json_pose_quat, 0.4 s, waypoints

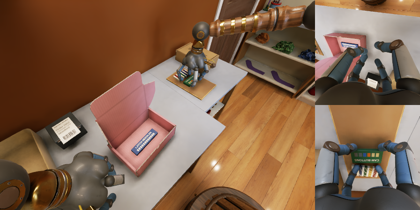R 710 -420 36, 0 0 -100, 71 71 0, 90, tips 0 -55 179, 55 0 179, 0 54 179, -52 -1 178. L 546 252 166, 1 -35 -94, -73 63 -24, 35, tips 0 42 181, 13 0 179, 0 -13 179, -49 1 183. Base. Camera 379 229 623, 44 -46 -77, -73 -68 -1
{"right": {"position": [0.710, -0.420, 0.036], "rotation": [0.002, 0.384, 0.923, 0.000], "gripper": 0.090, "thumb": [0.000, -0.055, 0.179], "index": [0.055, 0.000, 0.179], "middle": [0.000, 0.054, 0.179], "ring": [-0.052, -0.001, 0.178]}, "left": {"position": [0.546, 0.252, 0.166], "rotation": [0.064, 0.396, -0.901, 0.164], "gripper": 0.035, "thumb": [0.000, 0.042, 0.181], "index": [0.013, 0.000, 0.179], "middle": [0.000, -0.013, 0.179], "ring": [-0.049, 0.001, 0.183]}, "base": [0.000, 0.000, 0.000]}

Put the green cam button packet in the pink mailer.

{"right": {"position": [0.708, -0.420, 0.026], "rotation": [-0.001, 0.383, 0.924, 0.001], "ring": [-0.056, 0.001, 0.180]}, "left": {"position": [0.547, 0.252, 0.166], "gripper": 0.034, "middle": [0.000, -0.012, 0.179]}}
